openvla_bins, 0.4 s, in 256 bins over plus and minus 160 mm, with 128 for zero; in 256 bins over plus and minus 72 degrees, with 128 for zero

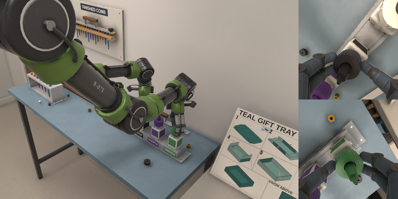R 119 132 1116, 1 94 34, 24 32 -91, 37, tips 0 -27 145, 12 27 147, -12 26 146. L -29 63 1228, -7 96 27, 14 -26 96, 37, tips 0 28 145, 12 -27 147, -12 -26 147. Base. Camera 804, 3 -86 -50

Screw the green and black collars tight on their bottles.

129 129 127 127 167 151 44 128 128 128 128 128 128 128 128 128 128 129 127 128 168 151 46 128 128 128 128 128 128 128 128 128 128 128 128
